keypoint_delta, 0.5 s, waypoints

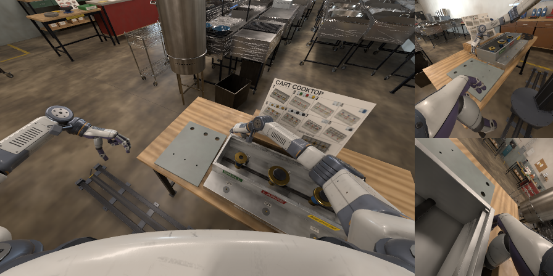R 188 671 522, 10 99 9, -83 3 56, 53, tips 15 12 124, 23 81 125, 6 81 125, -10 40 66, -21 39 60. L -391 512 315, 23 87 -44, -88 0 -47, 72, tips 15 -3 124, 24 -90 125, 7 -90 125, -10 -40 66, -21 -39 59. Base. Head 0 52. Camera 1523, 0 79 62, 100 0 0

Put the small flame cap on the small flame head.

R499512500504499497496500502t500500500i500500500m500500500r500500499l501500499 L500500500496500497504500502t500501500i500500500m500499500r500500500l500500499 B500500500
